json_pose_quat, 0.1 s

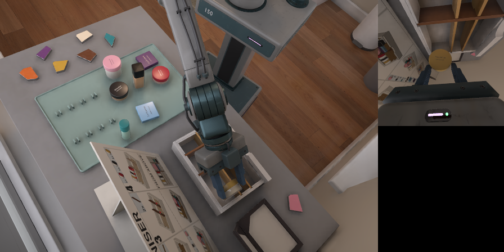R 661 341 110, 23 67 -70, -95 32 -1, 51. Camera 904 291 721, -44 -18 -88, -60 78 14
{"arm": {"position": [0.661, 0.341, 0.110], "rotation": [0.316, -0.540, 0.748, 0.221], "gripper": 0.051}}

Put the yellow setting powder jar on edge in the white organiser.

{"arm": {"position": [0.661, 0.344, 0.108], "gripper": 0.042}}
